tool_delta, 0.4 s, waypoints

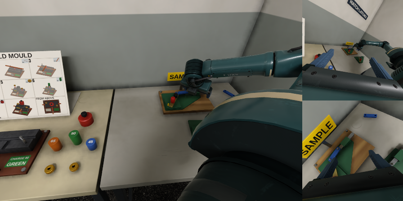R 213 398 550, 33 79 52, 83 2 -55, 96. L -297 185 137, 62 7 79, 77 -24 -59, 110. Base. Camera 1366, 0 63 77, 100 0 0

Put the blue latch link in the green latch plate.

R595572601481498526500 L500500500 B500500500
